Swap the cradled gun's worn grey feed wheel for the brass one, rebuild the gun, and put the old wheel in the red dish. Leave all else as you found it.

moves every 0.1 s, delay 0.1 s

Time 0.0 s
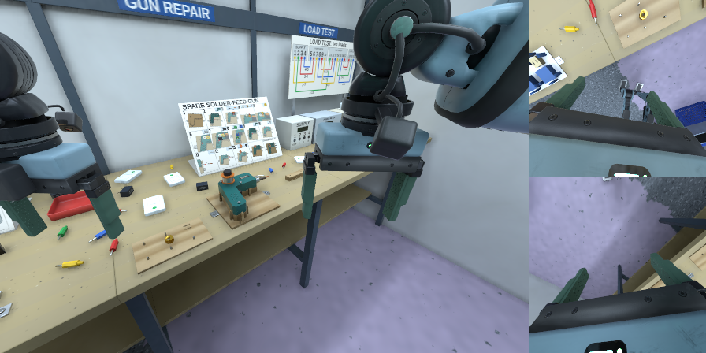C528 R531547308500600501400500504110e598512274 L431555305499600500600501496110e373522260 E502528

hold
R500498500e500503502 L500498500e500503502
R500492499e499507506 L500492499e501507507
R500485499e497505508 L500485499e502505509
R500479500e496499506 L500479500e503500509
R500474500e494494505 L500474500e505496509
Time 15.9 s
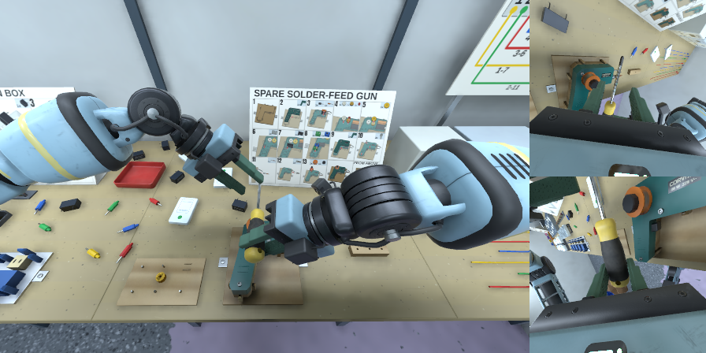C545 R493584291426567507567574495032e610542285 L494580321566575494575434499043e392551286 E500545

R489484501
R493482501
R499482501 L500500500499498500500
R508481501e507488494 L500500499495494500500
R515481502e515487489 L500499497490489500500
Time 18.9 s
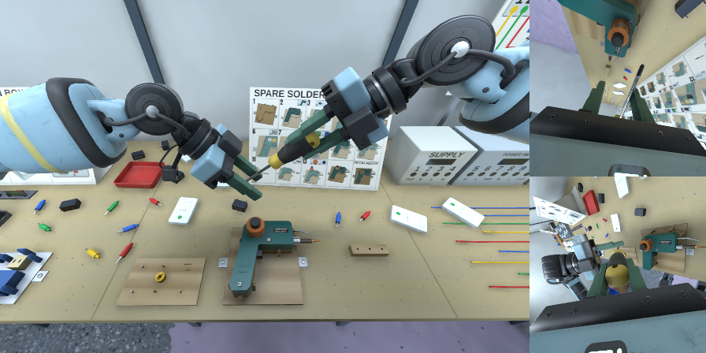C545 R515553321425566505566575496031e619535277 L497576316566575494502506600044e392541286 E500545

R510509493500503499500 L487485500502502501500
R516512493498504497500 L483479500504504502500
R521504492492508493500 L488482497510513504500
R525494493486514488500 L496488495517522506500e506488503
R531489491482520484500 L504496493523530509500e512487507
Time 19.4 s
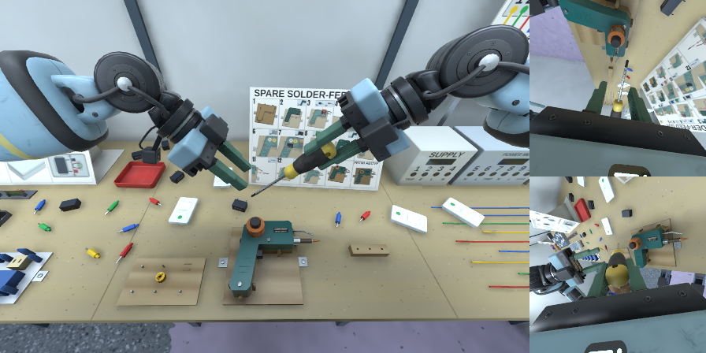C545 R525555317434574507572566478031e624532272 L492568315561579494521491597038e390536285 E500545

R536489488480524482500 L508502491526536511500e519489511
R541492486481527480500 L508507492525539511500e521494512
R544497485483529480500 L506510494523541511500e521494511
R546499485485531479500 L503514496521542512500
R546499485487532479500 L502517497519542512500
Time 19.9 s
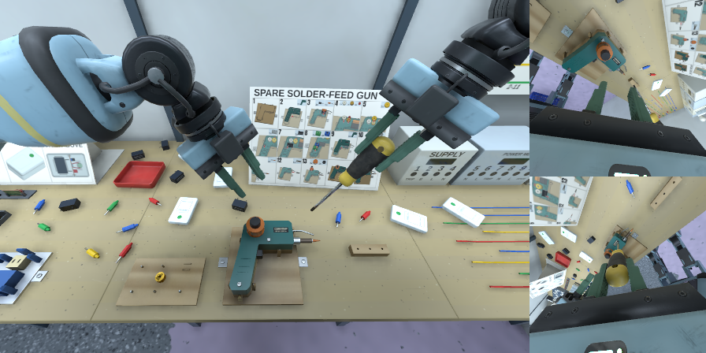C545 R548552309468595505561525425031e626520265 L495572312539592496583467545038e401532291 E500545

R545499485490531480500 L501518497516543512500
R542499486493529481500e504487487 L500518497514545512500
R532499489496522485500 L501518497512546512500
R520499493498515490500 L501517498510545512500e521497507
R509500497499507495500 L500516498508544512500e520497506
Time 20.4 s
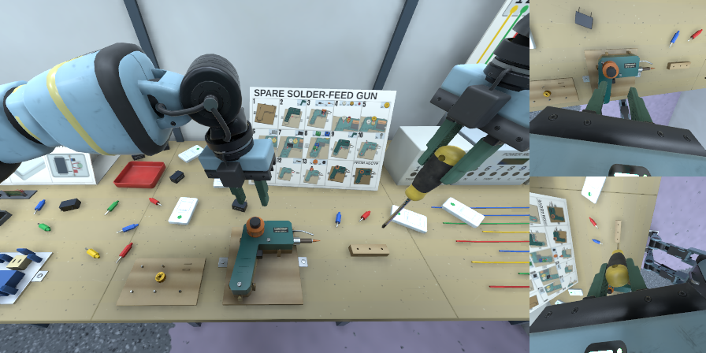C545 R567551303498600502523502403031e629515259 L495582310514599498590486459038e412533295 E500545

R503500499499502498500 L500515498505542511500e521500506
R500500500 L501512498503532509500
L500507499502520506500
L500502500501510503500
L500501500
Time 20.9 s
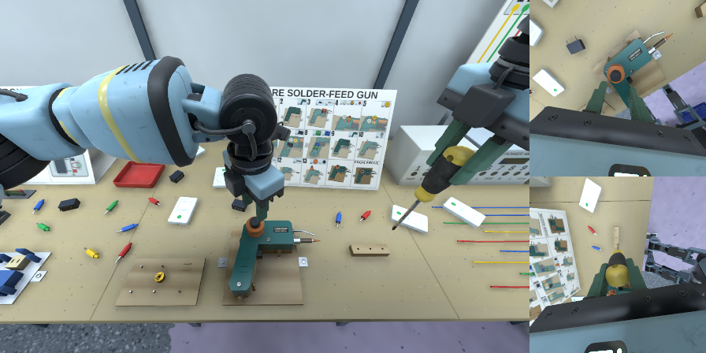C545 R567551302500600501521501402031e628514259 L495586309499600500559500419038e420532297 E500545

R500500500
hold
hold
L500505501500495500500
L500511502500490500500
L499519503500484500500
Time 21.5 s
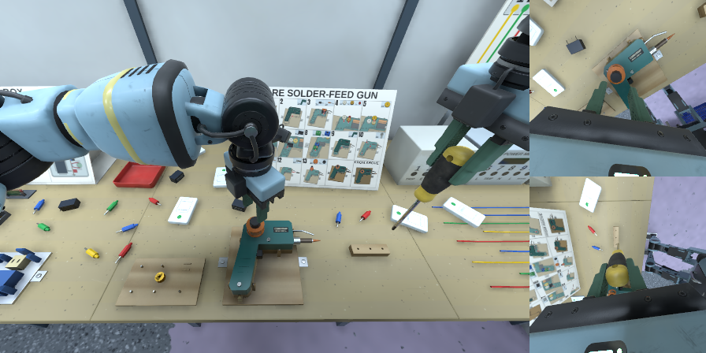C545 R567551302500600501521501402031e628515259 L495589310499600500564500423038e420534297 E500545

L499524503500480500500
L499524503500484500500
L500520501500491500500
L500513501500496500500
L500507500500499500494
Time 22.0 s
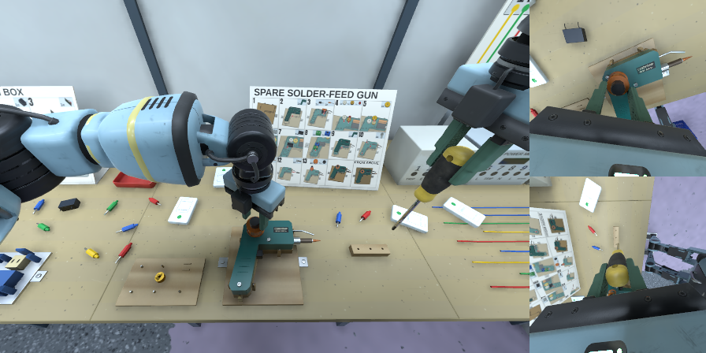C545 R567551302500600501521501402031e628515259 L495600311499600499581500441038e420539298 E500545

L500503500
L500501500500500500494
hold
L500500500500500500494
hold
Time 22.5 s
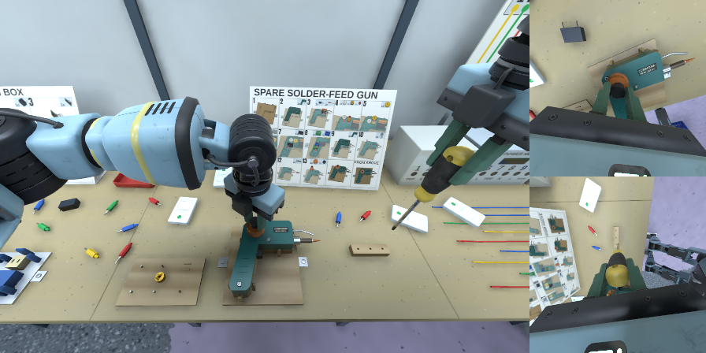C545 R567551302500600501521501402031e628515259 L495601311499600499581501441025e420540298 E500545

hold
hold
L500500500501492500494
L500500500501481500500
L500500500500465500500e498495499
L500499500500452500500
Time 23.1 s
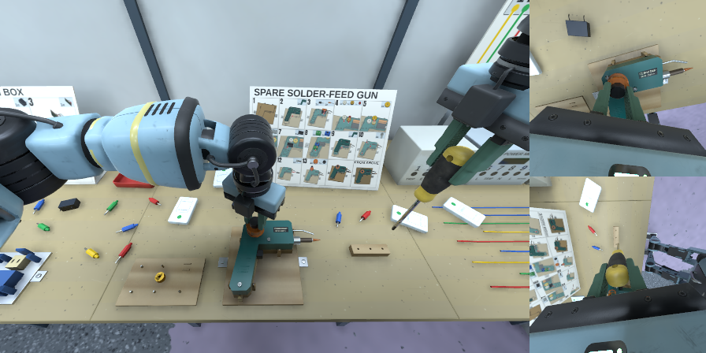C545 R567551303500600501521501402031e628515259 L495601311499600500594501466025e420539298 E500545

L500499500500446500500
L500500500501443499500
L500500500501442500500
L500499500500443500500
L500499500501443500500
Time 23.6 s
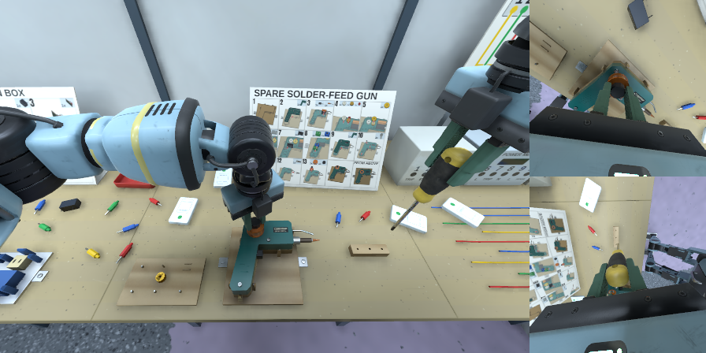C545 R567551303500600501521501402031e628515259 L495601311499600499575501567024e420540298 E500545

L500499500501443500500e501495500
L500499500501442500500
L500499500501442500500
L500500500501443500500
L500500501500443500500
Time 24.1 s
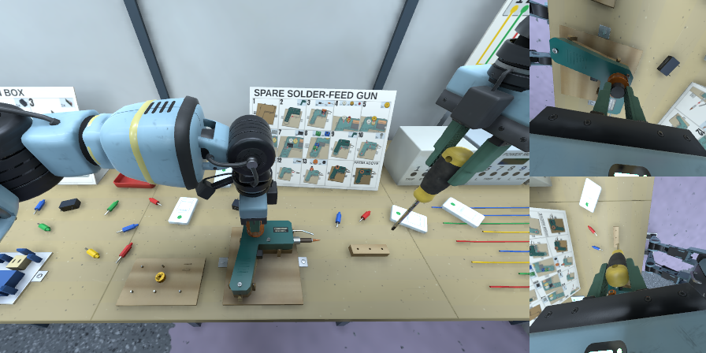C545 R567551303500600501521501402031e628515259 L495601311499600500475500597024e420538298 E500545

L500500501500442500500e502495500
L500499500501442501500
L500499500501442501500
L500500500501442500500
L500500500501443500500
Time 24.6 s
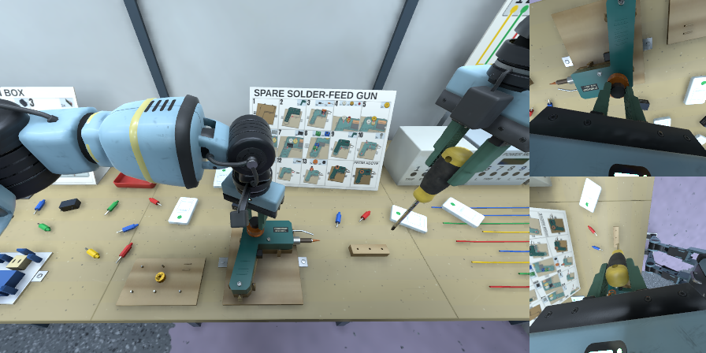C545 R567551303500600501521501402031e628515259 L495601311500600500402500521024e420537298 E500545

L500500500500443501500
L500499500500442501500e502495500
L500499500500443501500
L500500500500445501500
L500500500500448500500
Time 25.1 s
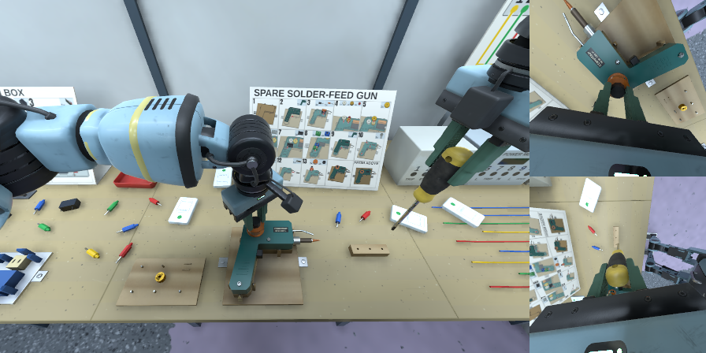C545 R567551303500600501521501402031e628515259 L495601311499600500435499424024e420535298 E500545

L500500500500461500500
L500499500500475501500
L500499500500487500500
hold
hold
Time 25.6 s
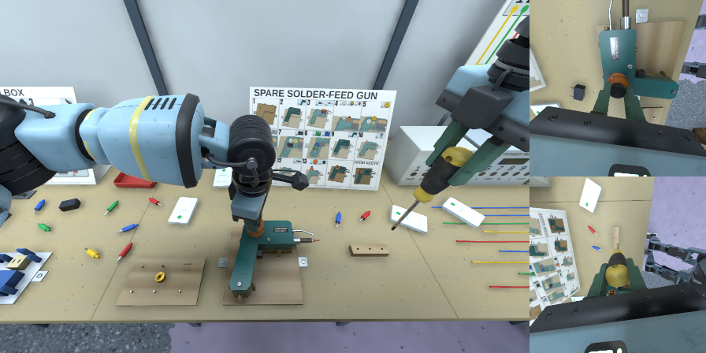C545 R567551303500600501521501402031e628515259 L495601311500600500473500404024e420535298 E500545

hold
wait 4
L500499500500500500511
hold
hold
hold
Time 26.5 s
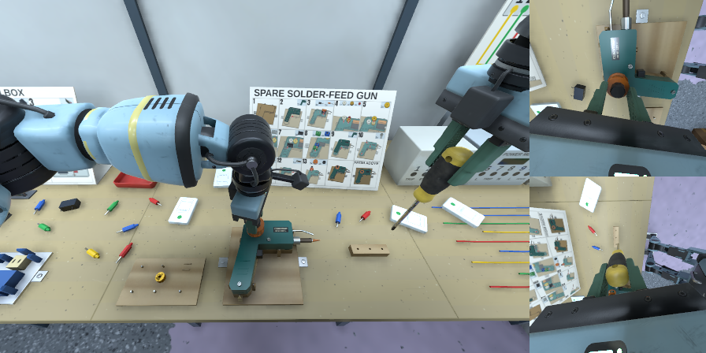C545 R567551303500600501521501402031e628515259 L495601311500600500473500404035e420535298 E500545

L500500500500504501500
L500500500500512501500e501498500
L500500500499526500500
L500500500499541500500
L499500500500550500500e499502500
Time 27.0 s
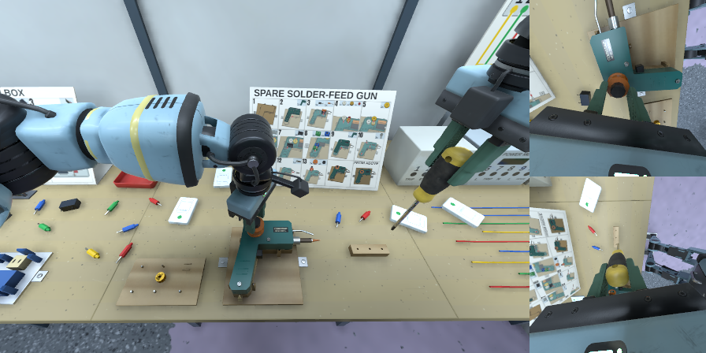C545 R567551303500600501521501402031e628515259 L495601311499600500438499421035e420535298 E500545

L500500500500555500500
L500500500500557500500
L500500500499557500500e499501500
L500500500499557500500
L500500500500557500500
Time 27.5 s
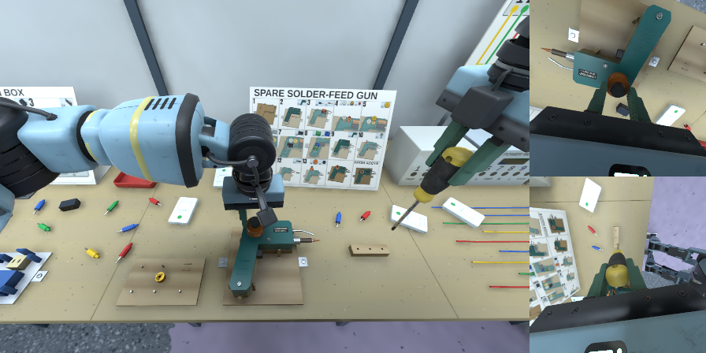C545 R567551303500600501521501402031e628515259 L495600311499600499401499516035e420536298 E500545

L500500499500557500500
L500500499500556500500e500501500
L500500500499557500500
L500500500499557500500
L500500500500557500500e500501500
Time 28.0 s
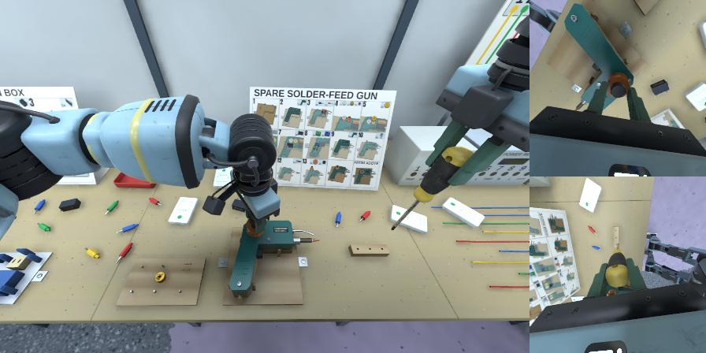C545 R567551303500600501521501402031e628515259 L495601311499600500468500595035e420538298 E500545

L500500500500557499500
L500500500499557500500
L499501500499557500500
L500500500500557500500e500499500
L500500500500557500500
